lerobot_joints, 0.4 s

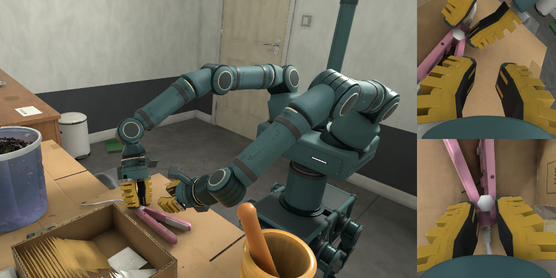R joints 0 77 -15 39 30 57 57, 776 -121 35, 18 49 -85, 94 15 29, 16. L joints -4 73 -4 61 60 49 84, 723 -56 67, 18 -84 -51, -86 -39 34, 24. Torso joints 26. Camera 1109 463 520, -65 -65 -40, -72 69 6
{"right_j1.pos": 0.4, "right_j2.pos": 77.3, "right_j3.pos": -15.3, "right_j4.pos": 38.7, "right_j5.pos": 30.3, "right_j6.pos": 57.4, "right_j7.pos": 57.2, "right_grip.pos": 18, "left_j1.pos": -4.2, "left_j2.pos": 72.8, "left_j3.pos": -3.5, "left_j4.pos": 60.8, "left_j5.pos": 59.6, "left_j6.pos": 49.0, "left_j7.pos": 84.2, "left_grip.pos": 27, "t1.pos": 25.9}

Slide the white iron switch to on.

{"right_j1.pos": 1.4, "right_j2.pos": 78.0, "right_j3.pos": -14.3, "right_j4.pos": 37.5, "right_j5.pos": 30.4, "right_j6.pos": 59.4, "right_j7.pos": 55.2, "right_grip.pos": 11, "left_j1.pos": -4.1, "left_j2.pos": 73.3, "left_j3.pos": -3.5, "left_j4.pos": 60.3, "left_j5.pos": 59.7, "left_j6.pos": 48.9, "left_j7.pos": 84.1, "left_grip.pos": 25, "t1.pos": 26.0}
